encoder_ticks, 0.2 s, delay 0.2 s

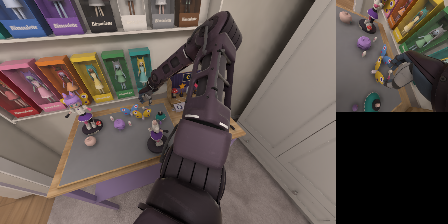R joints 1 124 -41 104 132 -13 -14, 383 -517 947, -1 1 -100, 99 -11 -1, 33, tips 13 16 104, 20 62 105, 6 62 105, -8 34 55, -18 33 50. Torso joints 629. Base. Head -68 43. Camera 81 -111 1356, 28 -66 -70, -93 -38 -1
2056,3454,1581,3236,3555,1905,1888,33,13,16,104,20,62,105,6,62,105,-8,34,55,-18,33,50,629,0,0,2048,1276,2541

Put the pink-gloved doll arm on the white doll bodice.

1566,3605,1700,3069,3656,2100,2326,33,13,16,104,20,62,105,6,62,105,-8,34,55,-18,33,50,630,0,0,2048,1277,2541
